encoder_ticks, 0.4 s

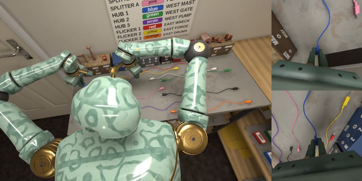R joints 133 24 -100 104 -114 113 -79, 530 -101 87, 8 -15 -98, 87 49 0, 11. L joints 142 43 -112 112 -110 106 -90, 532 222 86, 8 14 -99, -87 50 0, 11. Torso joints 125. Base. Camera 68 -95 692, 51 2 -86, -13 -99 -9
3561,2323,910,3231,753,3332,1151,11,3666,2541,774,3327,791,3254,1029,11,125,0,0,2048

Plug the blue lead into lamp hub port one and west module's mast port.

3572,2286,911,3195,766,3297,1001,0,3670,2514,780,3305,803,3226,877,0,125,0,0,2048
